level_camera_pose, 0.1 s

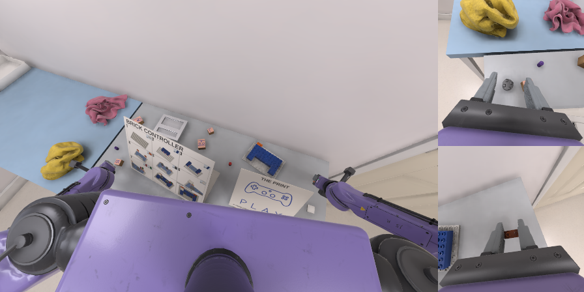R 466 705 169, 27 84 46, 87 0 -50, 30. L -539 685 216, -56 72 42, 60 0 80, 58. Base. Head 8 64. Camera 769, 0 90 44, 100 0 0
R617676292527584546587500450030 L365671304444572542560500580058 B500500500 E500500

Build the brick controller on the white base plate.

R606672298523591535584500446000
